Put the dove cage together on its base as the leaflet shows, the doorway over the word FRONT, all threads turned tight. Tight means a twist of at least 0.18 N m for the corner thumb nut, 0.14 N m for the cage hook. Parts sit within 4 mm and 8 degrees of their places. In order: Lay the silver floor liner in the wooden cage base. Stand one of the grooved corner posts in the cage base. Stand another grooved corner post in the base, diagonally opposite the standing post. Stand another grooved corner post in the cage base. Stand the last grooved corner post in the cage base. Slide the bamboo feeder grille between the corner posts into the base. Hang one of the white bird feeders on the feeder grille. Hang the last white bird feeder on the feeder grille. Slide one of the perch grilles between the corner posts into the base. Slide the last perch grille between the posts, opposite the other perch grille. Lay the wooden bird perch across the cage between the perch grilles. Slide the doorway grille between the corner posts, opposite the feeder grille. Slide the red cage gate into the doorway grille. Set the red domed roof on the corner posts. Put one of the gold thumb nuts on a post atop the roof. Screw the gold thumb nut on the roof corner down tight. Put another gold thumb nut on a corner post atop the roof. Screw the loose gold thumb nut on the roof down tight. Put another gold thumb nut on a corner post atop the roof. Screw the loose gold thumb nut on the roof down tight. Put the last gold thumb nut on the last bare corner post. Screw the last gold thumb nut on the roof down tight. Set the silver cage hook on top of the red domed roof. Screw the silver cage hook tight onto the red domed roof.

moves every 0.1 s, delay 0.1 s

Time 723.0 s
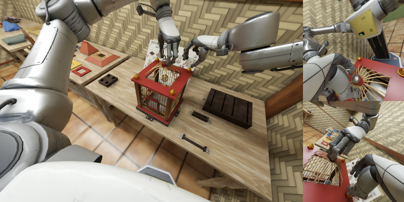C550 R546562358483594529452467581036t514525634i526577635m507577635r489544571e626498263 L516560358501600500456501590051t513483634i526415635m507416635r489456571e432521343

R538478486496508498500t498490500i500510500m500510500
R543475485496510498500t498489500i500511500m500511500
R544474485495510498500t499491500i500509500m500509500e486463463
R545474485495510497500e485468465
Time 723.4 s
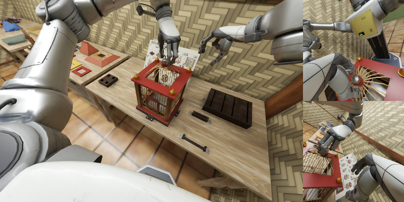C550 R564553352488596525462472588062t512512634i526590635m507590635r489544571e625486249 L516560358501600500456501590051t513483634i526415635m507416635r489456571e432521343

R545474486495510496500e490478469
R543476486495510497500e504495474
R538479486495509497500e516510480
R530484488496507497500e517515487
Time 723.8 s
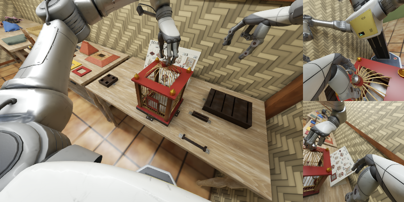C550 R583543347493598520474478594069t512508634i526593635m507594635r489544571e625478233 L516560358501600500456501590051t513483634i526415635m507416635r489456571e432522343

R522488492497505498500e512513493
R510492496e505507499
R499499499500500500500
hold
